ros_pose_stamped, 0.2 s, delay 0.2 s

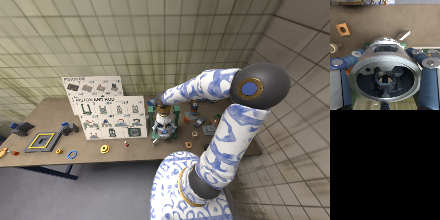R 368 119 150, 2 0 -100, 54 84 1, 99, tips 0 -59 147, 52 30 147, -45 26 147. Base. Camera 17 145 751, 63 -5 -78, -8 -100 0
pose: {position: {x: 0.3684, y: 0.1191, z: 0.1501}, orientation: {x: 0.280, y: 0.960, z: 0.000, w: 0.009}}
gripper: {position: 0.0986}
thumb: {thumb_x: 0.0000, thumb_y: -0.0590, thumb_z: 0.1466}
index: {index_x: 0.0523, index_y: 0.0300, index_z: 0.1471}
middle: {middle_x: -0.0454, middle_y: 0.0264, middle_z: 0.1467}
base: {forward: 0.0000, left: 0.0000, turn_left: 0.000}

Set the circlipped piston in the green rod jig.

pose: {position: {x: 0.4162, y: 0.1167, z: 0.1290}, orientation: {x: 0.280, y: 0.960, z: 0.007, w: 0.021}}
gripper: {position: 0.0839}
thumb: {thumb_x: 0.0000, thumb_y: -0.0227, thumb_z: 0.1407}
index: {index_x: 0.0064, index_y: 0.0037, index_z: 0.1350}
middle: {middle_x: -0.0036, middle_y: 0.0022, middle_z: 0.1321}
base: {forward: -0.0001, left: 0.0000, turn_left: 0.000}
